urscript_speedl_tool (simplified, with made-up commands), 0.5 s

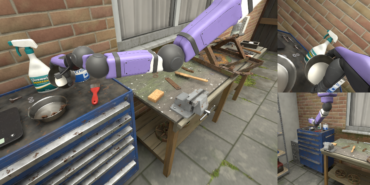R -364 296 555, -40 86 31, -72 -50 48, 93, tips 15 -12 121, 22 103 119, 4 97 124, -12 93 120, -28 94 102. Base. Camera 601, -2 59 81, 100 4 0

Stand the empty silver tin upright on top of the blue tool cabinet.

speedl(in_tool([-0.044, -0.001, 0.012, 0.25, 0.32, 0.57]), a=5)
rq_move(32)
set_thumb([0.000, 0.000, 0.000])
set_index([0.000, 0.000, 0.000])
set_middle([0.002, 0.000, 0.000])
set_ring([0.000, 0.000, 0.000])
set_little([0.000, 0.000, 0.000])
set_base([0.000, 0.000, 0.000])
